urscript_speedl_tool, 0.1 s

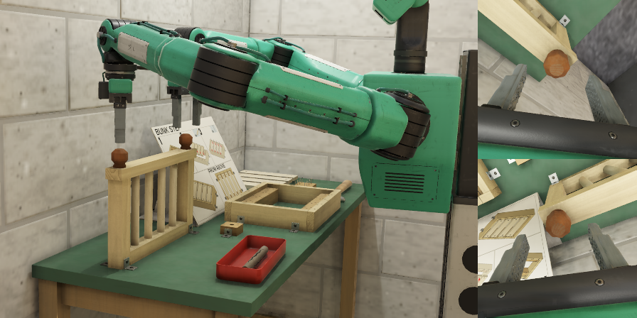R -130 179 1716, 0 100 0, -56 0 -83, 70. L -249 180 1407, 0 100 0, 19 0 -98, 70. Camera 475, 1 16 99, 100 -3 0

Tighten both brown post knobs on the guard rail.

speedl(in_tool([0.001, 0.000, -0.097, 0.00, 0.00, 0.00]), a=5) # right
rq_move(93) # right
speedl(in_tool([0.002, -0.002, -0.093, 0.00, 0.00, 0.00]), a=5) # left
rq_move(92) # left
